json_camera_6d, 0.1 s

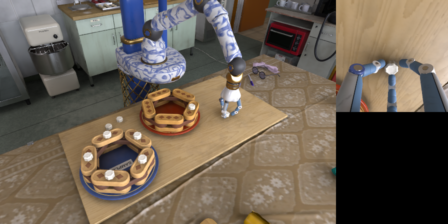R 292 3 1085, 0 79 62, 44 55 -71, 37, tips 0 -26 147, 23 13 146, -23 13 147. Base. Camera 706, -1 -78 -62
{"arm": {"position": [0.292, 0.003, 1.085], "rotation": [0.900, -0.268, 0.343, 0.435, 0.554, -0.709], "gripper": 0.037, "thumb": [0.000, -0.026, 0.147], "index": [0.023, 0.013, 0.146], "middle": [-0.023, 0.013, 0.147]}, "base": [0.000, 0.000, 0.000]}

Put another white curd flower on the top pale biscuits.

{"arm": {"position": [0.292, 0.003, 1.085], "rotation": [0.900, -0.268, 0.343, 0.435, 0.554, -0.709], "gripper": 0.027, "thumb": [0.000, -0.021, 0.146], "index": [0.018, 0.010, 0.146], "middle": [-0.018, 0.011, 0.146]}, "base": [0.000, 0.000, 0.000]}
